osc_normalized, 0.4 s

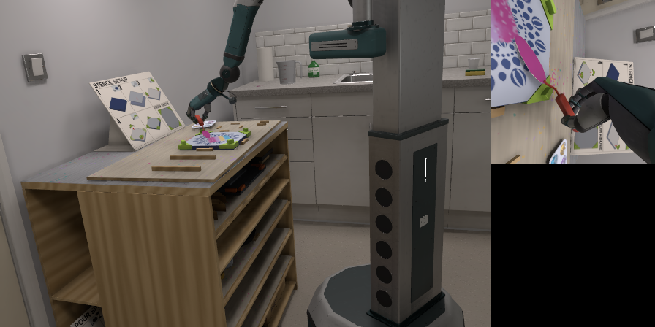R 614 338 928, 56 -19 -80, 32 95 0, 13, tips 16 32 124, 23 60 125, 6 60 125. Base. Camera -869 1216 1227, 77 -57 -28, -61 -79 -9

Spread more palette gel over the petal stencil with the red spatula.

[-0.003, 0.024, 0.163, -0.015, -0.049, 0.039, 1.00, -0.010, 0.000, -0.006, 0.000, 0.000, 0.000, 0.000, 0.000, 0.000, 0.000, 0.000, 0.000]
